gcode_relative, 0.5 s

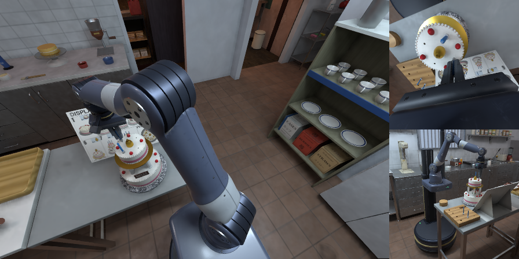R 489 275 288, 0 0 -100, 0 100 0, 6. Base. Camera 13 126 779, 60 -24 -76, -37 -93 0

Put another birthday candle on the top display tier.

G91 G1 X-0.7 Y-0.2 Z-8.2 A0.0 B0.0 C0.0 S0.0
